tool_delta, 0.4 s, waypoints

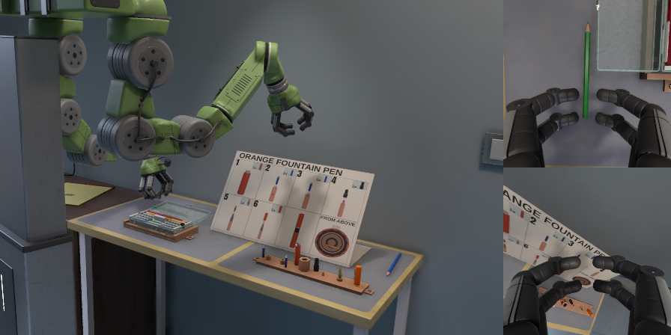R 145 237 1490, 43 82 37, 90 -44 -5, 14, tips 18 -15 131, 18 15 130, -18 15 131, -18 -16 131. L -312 556 1779, 25 96 -14, -55 2 -84, 21, tips 18 19 131, 18 -18 130, -18 -19 131, -18 19 131. Base. Camera 598, 1 23 97, 100 -4 0

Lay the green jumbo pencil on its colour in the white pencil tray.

R500500501500500500499t500500500i500499500m500499500r500500500 L501500505500475501499t500500500i500500500m500500500r500500500 B500500500
